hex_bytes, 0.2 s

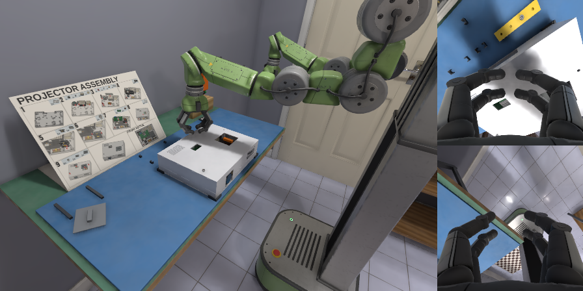R 288 378 1147, 0 100 0, 97 0 23, 47, tips 18 -32 147, 18 32 147, -18 31 146, -18 -32 147. L -66 407 734, 1 100 -1, 93 0 37, 15, tips 18 15 131, 18 -15 130, -18 -15 131, -18 15 131. Base. Camera 506, 3 53 85, 100 -6 0

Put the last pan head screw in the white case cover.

8008008008008008009F7800800800800800800800800800800800800A9387A8337F580F76EE27800800800800800800800800800800800800800800800
